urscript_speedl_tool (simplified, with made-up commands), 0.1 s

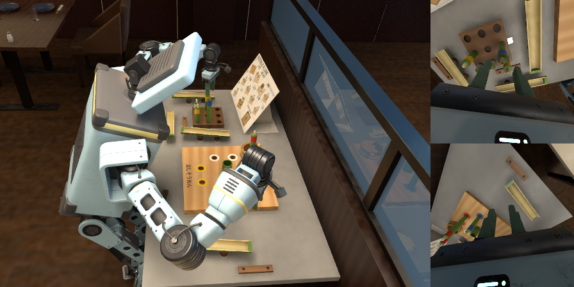R 179 873 761, 12 98 14, -51 18 -84, 26. L 23 968 1578, 0 100 -1, -43 -1 -90, 45. Base. Camera 1193, 3 64 77, 100 -5 0

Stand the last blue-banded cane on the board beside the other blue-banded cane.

right: speedl(in_tool([0.000, 0.000, 0.000, 0.00, 0.00, 0.00]), a=5)
right: rq_move(195)
left: speedl(in_tool([-0.002, -0.003, 0.083, 0.00, 0.00, 0.00]), a=5)
left: rq_move(151)
set_base([0.000, 0.000, 0.00])
